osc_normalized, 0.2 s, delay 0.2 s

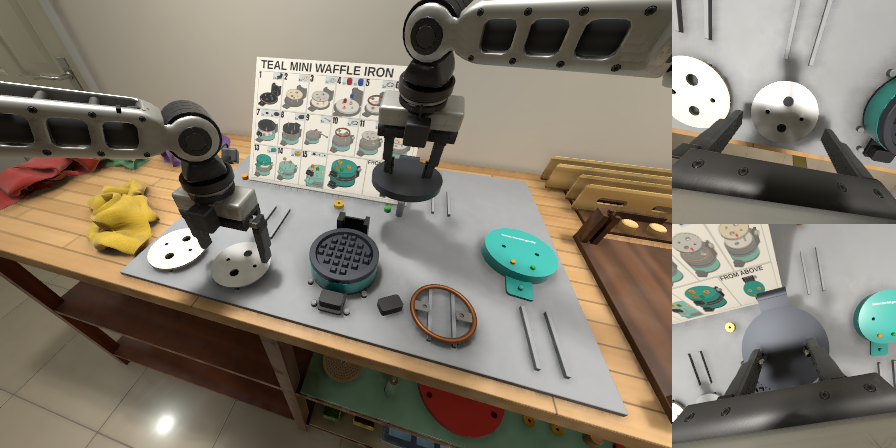R 537 -117 171, 22 -6 -97, -26 -97 0, 61. L 439 186 64, 0 0 -100, -26 -97 0, 110. Base. Head 1 42. Camera 124 2 407, 74 1 -67, 2 -100 0

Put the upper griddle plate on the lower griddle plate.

[-0.169, 0.195, -0.087, 0.000, 0.000, 0.000, 0.05, 0.000, 0.000, 0.000, 0.000, 0.000, 0.000, -0.99, 0.000, 0.000, 0.000, 0.000, 0.000]
